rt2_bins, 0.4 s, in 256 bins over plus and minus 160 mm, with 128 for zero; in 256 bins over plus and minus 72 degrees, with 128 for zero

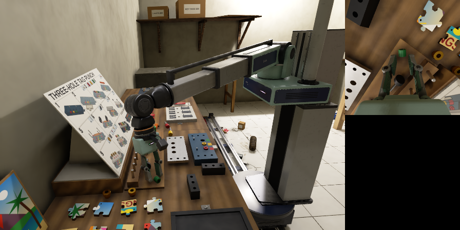R 697 552 28, -13 18 -97, 80 60 0, 29. Base. Camera 648 1079 443, -3 -93 -37, -100 5 -3

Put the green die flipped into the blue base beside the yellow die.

0 128 128 128 128 128 128 229 128 128 128
